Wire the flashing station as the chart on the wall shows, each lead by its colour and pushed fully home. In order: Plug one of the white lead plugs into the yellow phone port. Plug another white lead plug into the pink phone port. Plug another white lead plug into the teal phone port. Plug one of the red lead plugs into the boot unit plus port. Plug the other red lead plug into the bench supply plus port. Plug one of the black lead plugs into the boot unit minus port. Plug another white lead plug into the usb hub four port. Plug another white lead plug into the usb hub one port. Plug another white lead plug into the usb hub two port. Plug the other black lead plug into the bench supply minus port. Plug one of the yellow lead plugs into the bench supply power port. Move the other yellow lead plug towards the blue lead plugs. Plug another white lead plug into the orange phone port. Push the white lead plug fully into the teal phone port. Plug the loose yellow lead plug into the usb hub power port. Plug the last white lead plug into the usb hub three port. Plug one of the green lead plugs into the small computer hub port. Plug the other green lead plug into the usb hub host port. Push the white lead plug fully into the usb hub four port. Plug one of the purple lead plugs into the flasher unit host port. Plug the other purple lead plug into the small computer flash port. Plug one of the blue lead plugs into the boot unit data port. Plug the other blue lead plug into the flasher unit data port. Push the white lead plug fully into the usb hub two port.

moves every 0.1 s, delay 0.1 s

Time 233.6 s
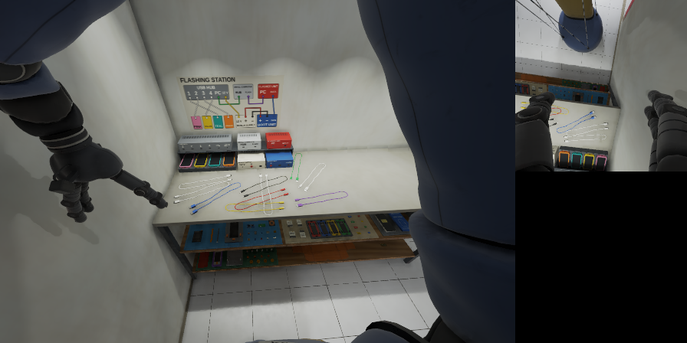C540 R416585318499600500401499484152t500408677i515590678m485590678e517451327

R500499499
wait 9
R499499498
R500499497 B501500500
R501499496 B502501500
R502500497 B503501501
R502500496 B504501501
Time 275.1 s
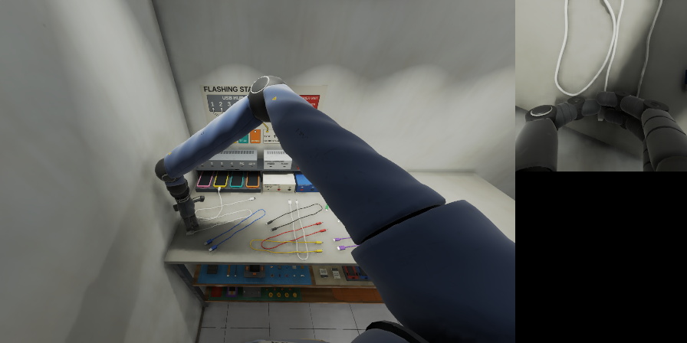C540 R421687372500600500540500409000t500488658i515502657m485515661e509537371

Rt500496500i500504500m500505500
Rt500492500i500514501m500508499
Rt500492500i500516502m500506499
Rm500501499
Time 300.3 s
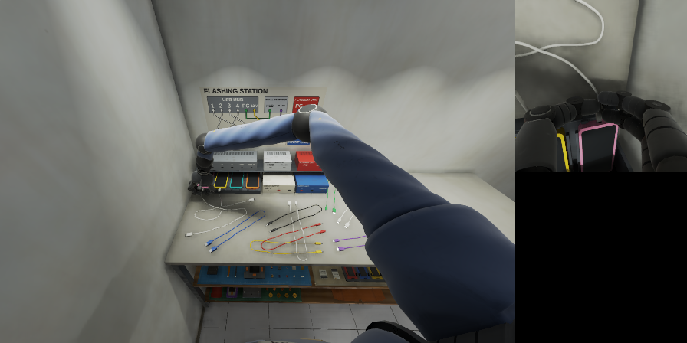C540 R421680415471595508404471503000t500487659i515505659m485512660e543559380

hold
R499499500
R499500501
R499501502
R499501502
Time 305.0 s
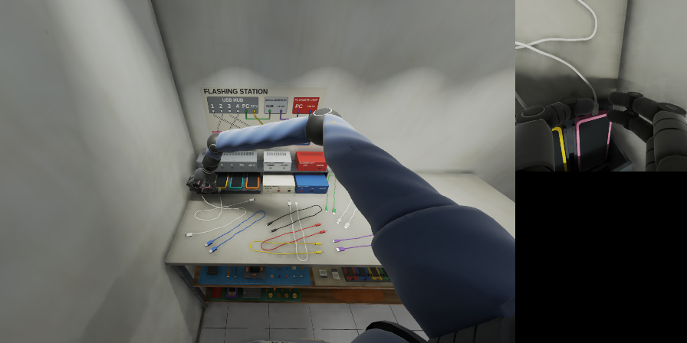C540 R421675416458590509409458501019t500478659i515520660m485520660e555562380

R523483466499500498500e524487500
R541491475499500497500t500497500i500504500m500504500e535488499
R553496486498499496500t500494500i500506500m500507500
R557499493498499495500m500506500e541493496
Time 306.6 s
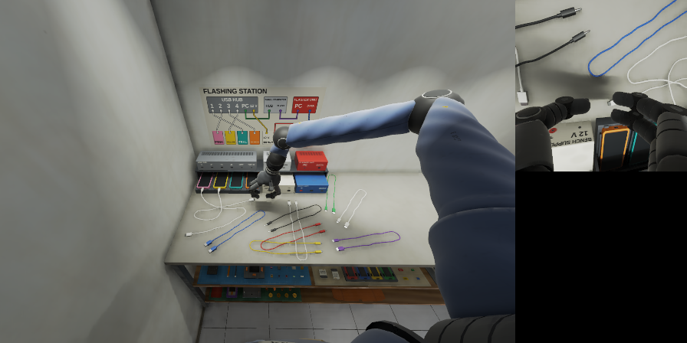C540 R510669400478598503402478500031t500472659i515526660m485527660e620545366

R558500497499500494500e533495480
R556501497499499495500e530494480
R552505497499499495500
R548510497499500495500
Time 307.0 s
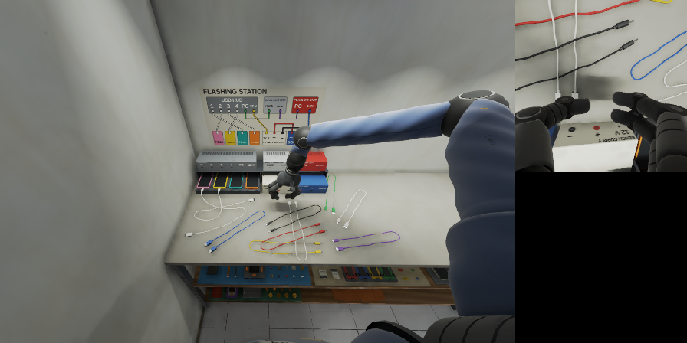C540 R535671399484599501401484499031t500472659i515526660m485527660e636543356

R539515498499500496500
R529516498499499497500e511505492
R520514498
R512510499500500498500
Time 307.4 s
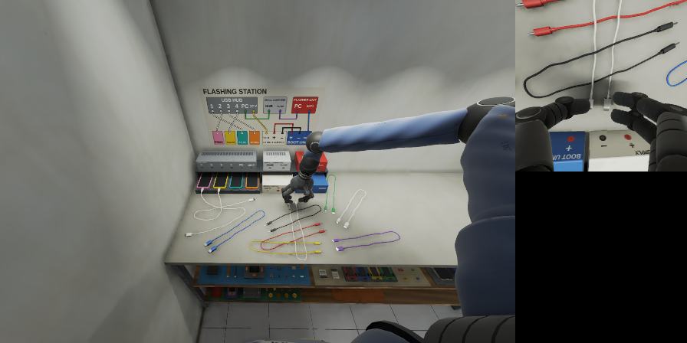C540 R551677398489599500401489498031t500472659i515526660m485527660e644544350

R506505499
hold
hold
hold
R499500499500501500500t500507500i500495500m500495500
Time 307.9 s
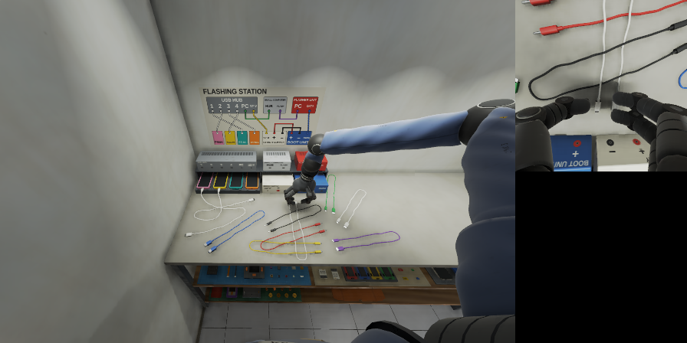C540 R554680398490600500400490498031t500472659i515526660m485527660e645545350

R499502500500502500500
R500503501500503500500i500495500m500495500
R500504501500503500500t500499500i500499500m500499500
R500504500500503500500t500501498i500498499m500498499
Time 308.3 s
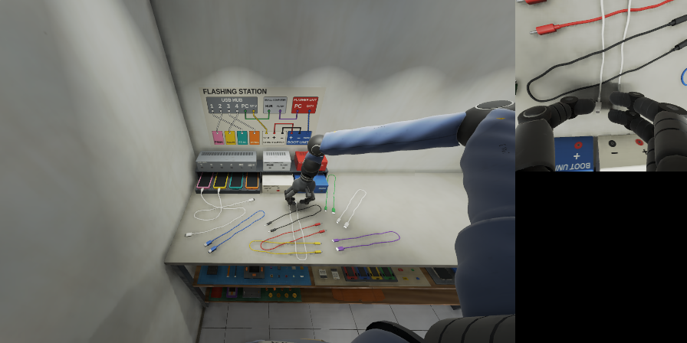C540 R554681399490600500401490502020t500479659i515521660m485522660e645546350

R500504500501503500500t500498500i500499500m500499500
R500503501501503500500t500503499i500496499m500496499
R499503501500502500500t500501501i500499501m500499501
R499504500500502500500t500503499i500498499m500498499
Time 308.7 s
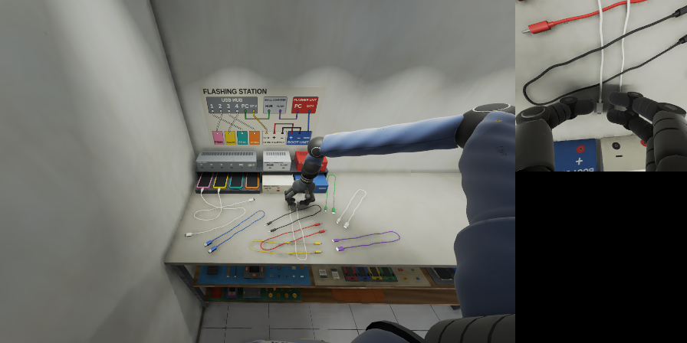C540 R554684400490599501401490506018t500479658i515519659m485519659e645548350

R500504500t500500501i500501501m500500501
R500504500500501500500
R499504499500501500500t500499501
R499504499
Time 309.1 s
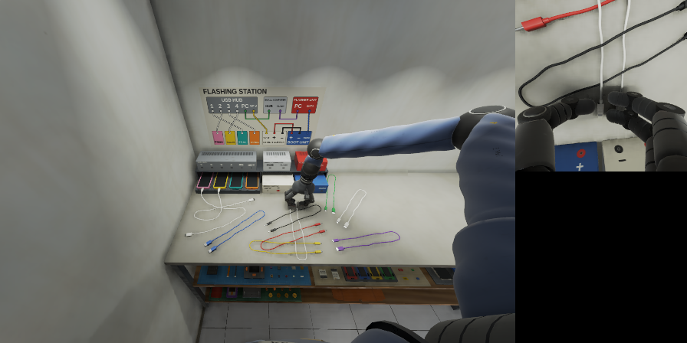C540 R554686400490599500401490508017t500480659i515519660m485519660e644549350

R499504499
R499504499
R499503499
R499502499
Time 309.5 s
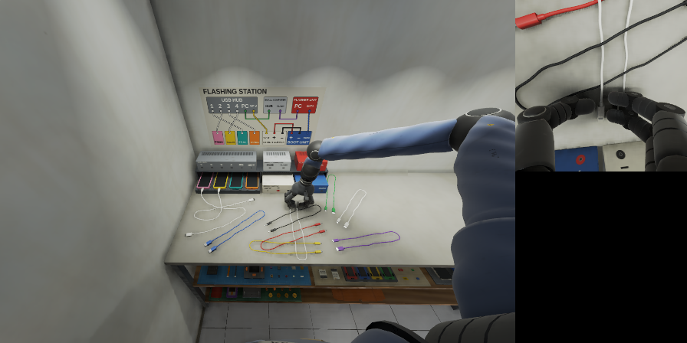C540 R554689400490599501401490508017t500479659i515520660m485519660e644551351

R499501499
R499501499
hold
R500500498
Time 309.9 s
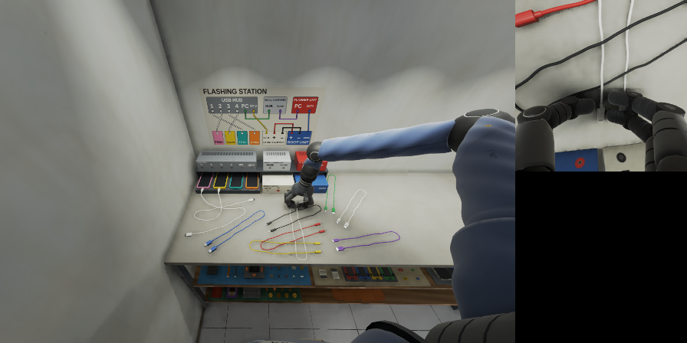C540 R554690400490599501401490508017t500479659i515520660m485519660e644552351

hold
R499500499
R499500499
R499498499
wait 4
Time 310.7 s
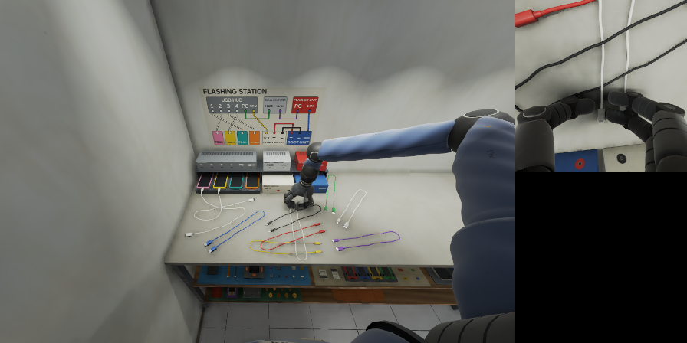C540 R554690400490599501401490508017t500479659i515520660m485519660e644552351

hold
R501500499500501497500
R502500499500501494500t500501500i500499500m500499500
R502500499500500493500t500502499i500498499m500498499
R502499499500500494500t500504498i500496498m500496498
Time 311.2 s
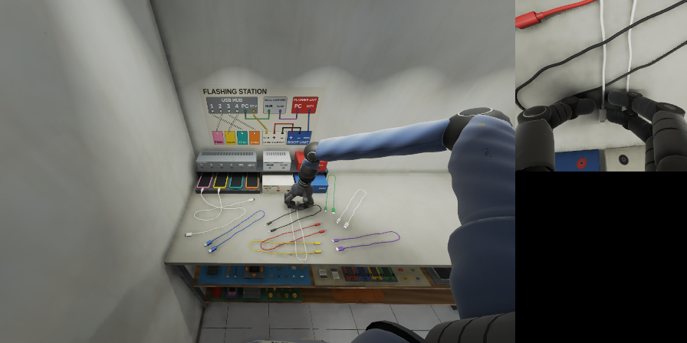C540 R555690400495600501401495509016t500480658i515519660m485519660e641552353

R500499499500500496500t500505498i500496498m500496498
Rt500499501i500500501m500501501
hold
Rt500501502i500498502m500498502
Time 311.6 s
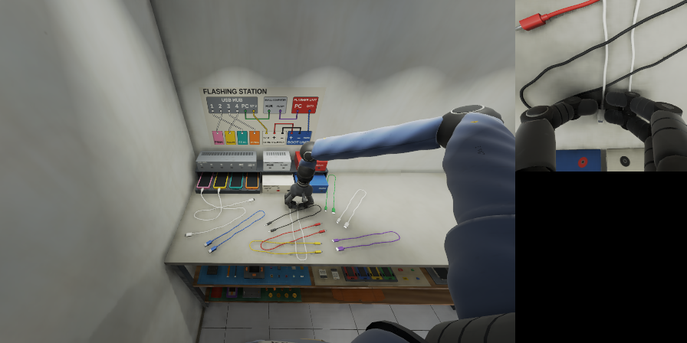C540 R556690400500600501400500509011t500483658i515517659m485516659e638551355

Rt500504501i500495500m500496501
Rt500505500
Rt500505500i500494500m500495500
Rt500504500i500495500m500495500
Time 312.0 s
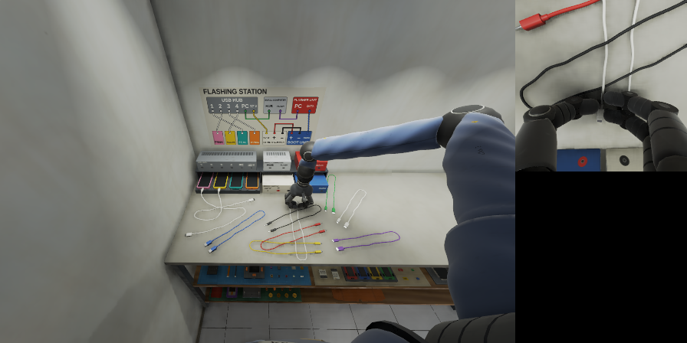C540 R555690400500600501400500509005t500486659i515513660m485515660e638551355

Rt500499500i500495500m500499500
Ri500494499
Ri500494499m500500499
Rt500501500i500498500
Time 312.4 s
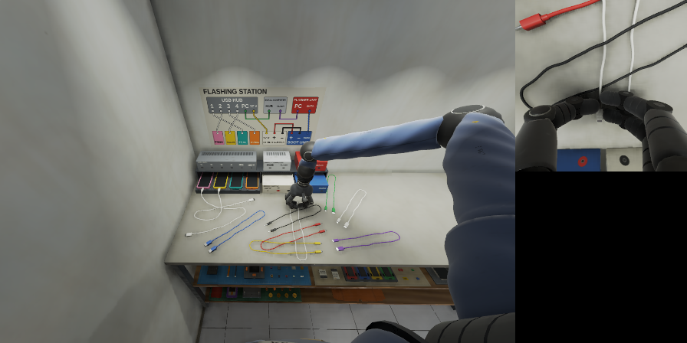C540 R555690400500600501400499509002t500486659i515507660m485514660e638551355

Rt500504498i500499499m500497499
R500500499
Rm500496499
Rt500503499
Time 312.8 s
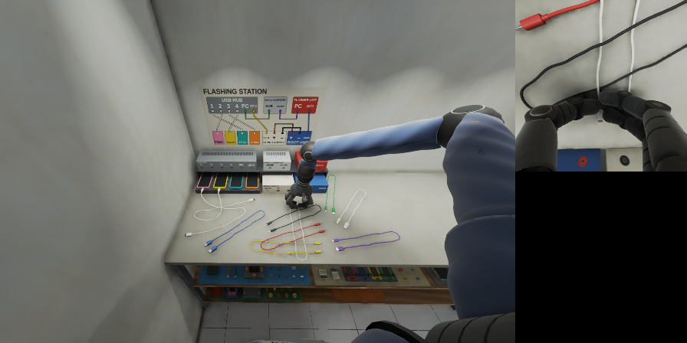C540 R556690400500600501400499509000t500488658i515506660m485513660e638551355

Ri500498499
Rt500504498m500496499
Ri500497498
Rt500505497i500496498m500495498
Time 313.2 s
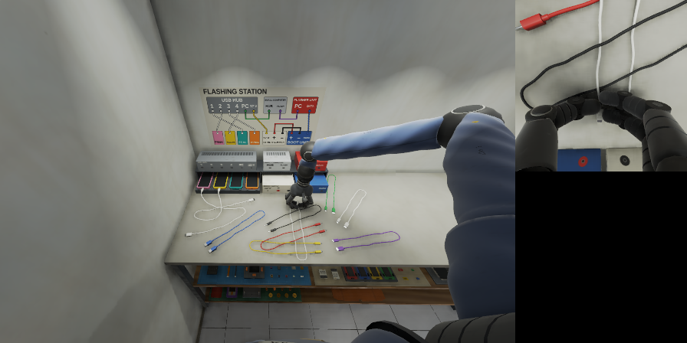C540 R556690400500600501400500509000t500488658i515506660m485513660e638551355

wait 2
Rt500506497i500496498m500494498
hold
Rt500507496i500495497m500493497
R499495499
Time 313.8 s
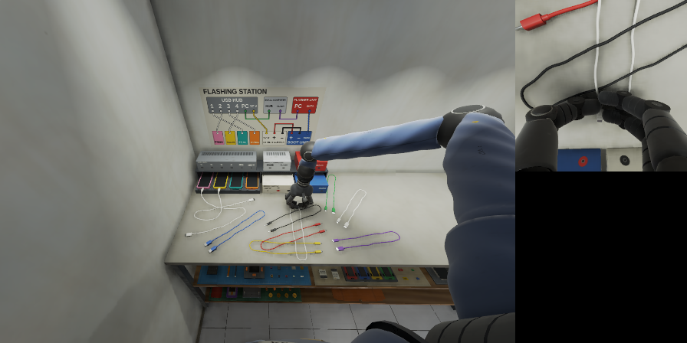C540 R556690400500600501400500509000t500489658i515505660m485513660e638551355

R499486499t500508495i500494496m500492496
R491480500500495499500i500495497m500492497
R479481501500487499500t500505497i500497498m500494498
R468487502499482500500m500495498e476490516
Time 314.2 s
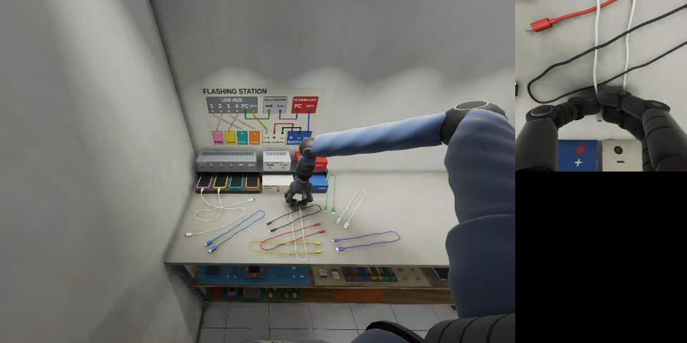C540 R553684400500600501400500503000t500489658i515504660m485513660e638548355

R463493503499479500500t500504498i500498499
R461496503500479499500
R458498501500482500500t500506497i500496498m500494498
R455497500500485500500t500507496i500495497m500493497e464499519
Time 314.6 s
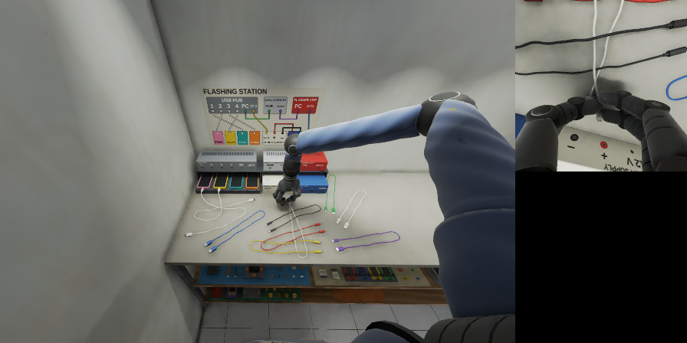C540 R537682402501600500404501473000t500488659i515505660m485512660e626545363

R454497498500488500500t500504497i500497498m500495498e463498518
R453497498501491500500t500505497e461500517
R453497497501493500500e464503515
R453496497500494501500e461503514
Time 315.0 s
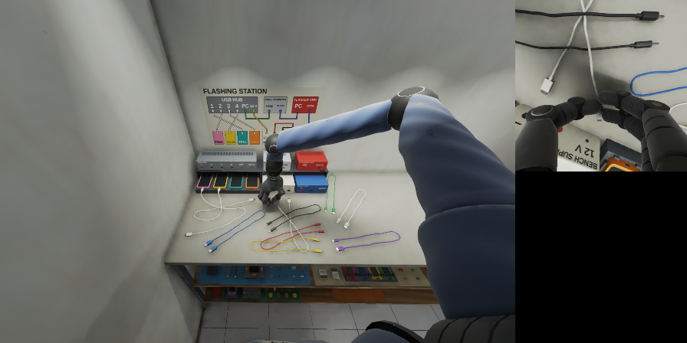C540 R517682401501600500410501457000t500488659i515504660m485512661e609544371

R454497497500495501500
R453496497500498500500
R453496498500503500500
R454495499500508500500e460505509
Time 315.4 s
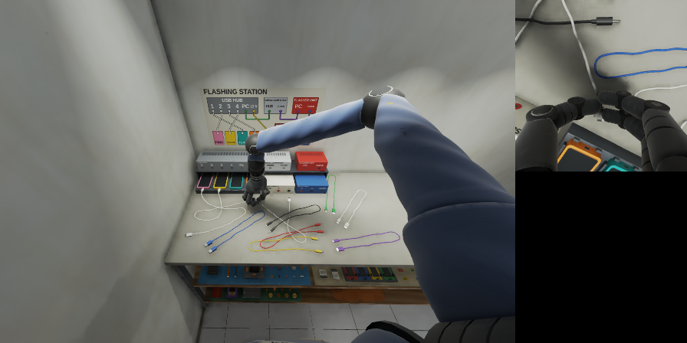C540 R497681401500600500412500453000t500488659i515504660m485512661e592545376

R456493501501514500500e464505507
R459493503501518501500i500497498e467507506
R463495507501520501500t500506496i500496498m500494497
R468496513502520502500t500507496m500493497
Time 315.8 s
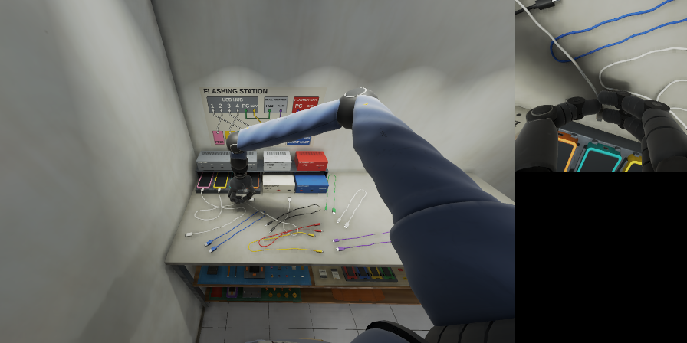C540 R479679402500600500404500474000t500488659i515504660m485512661e576548380

R476501515503518502500t500508495i500495497m500492496
R484500517503514502500t500509494i500494496
R491501514502509502500t500510494i500493496m500490495
R496500508502505501500t500509495i500495497m500491496
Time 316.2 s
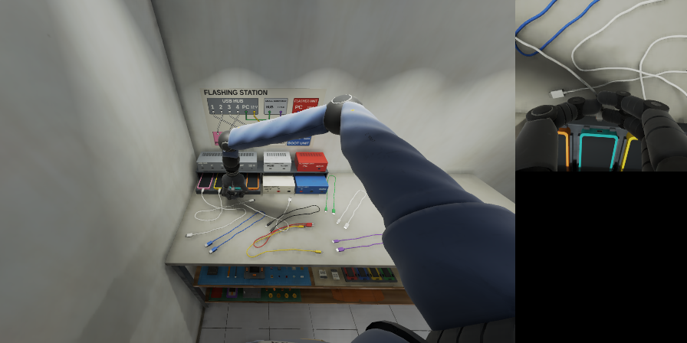C540 R469680409498600503400498498000t500489659i515503660m485512661e567552380

R498499502
hold
R499499499
hold
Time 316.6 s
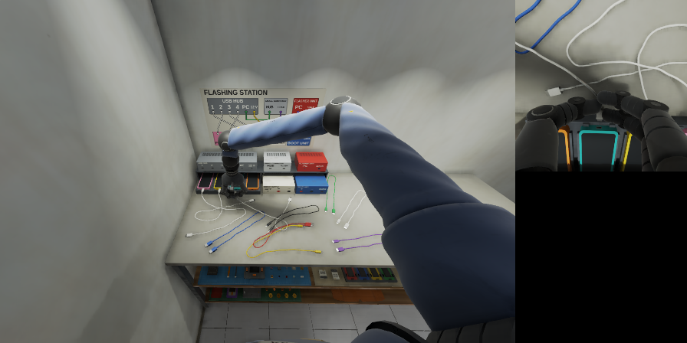C540 R469680411498600505400498501000t500489659i515503660m485512661e567553381

hold
R499499503503500499500
R499499506505500499500
R499499505504500499500
R500500504
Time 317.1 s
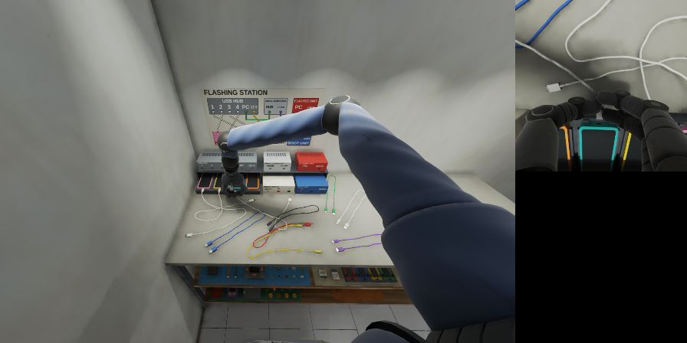C540 R469681413498600509400498501000t500489659i515503660m485512661e566553381

R500501503
R499502503
hold
hold
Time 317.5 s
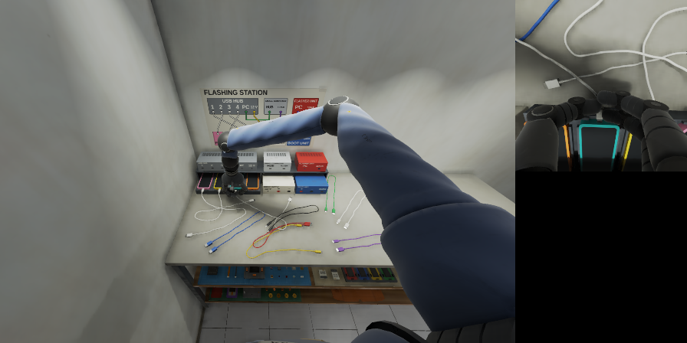C540 R469682415499600510400499500000t500489659i515503660m485512661e565553381

R500498499
hold
hold
hold
R499500500500499500500
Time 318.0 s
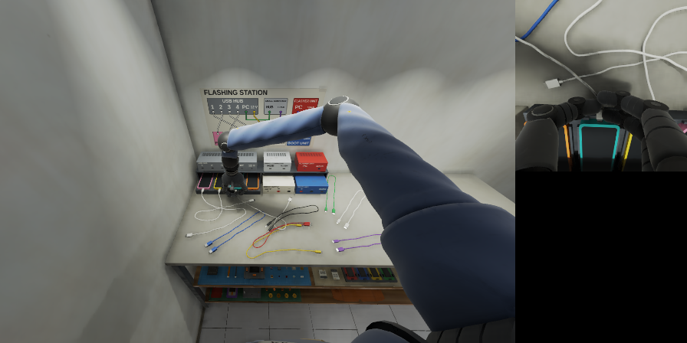C540 R469682415499600510400499500000t500489659i515503660m485512661e565553381

R499501501
R499501502500500502500
R499500502500500503500
R500500502500499503500
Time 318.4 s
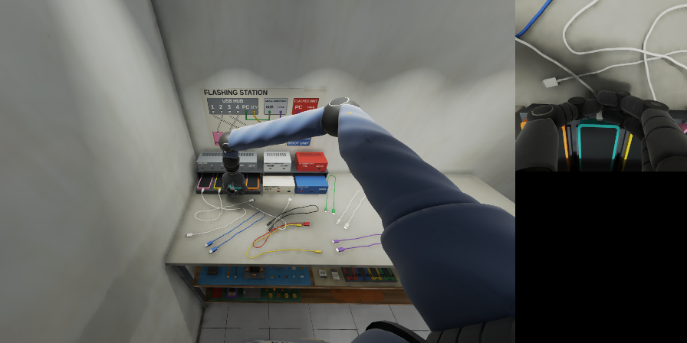C540 R469683416497599510400497500000t500489659i515503660m485512661e566554381

R500499501500500503500
R500499501500500502500t500506496i500497498m500493497
Rt500507495i500496497m500492496
Rt500508495i500495497
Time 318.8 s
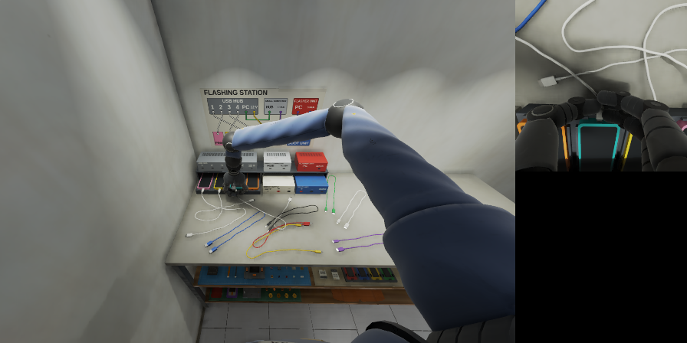C540 R469683417494599509400494499000t500489659i515503660m485512661e569555381

Rt500509494m500491495
Rt500510494i500494496m500490495
hold
R499499501
R498499502500500499500
R498498503500500498500
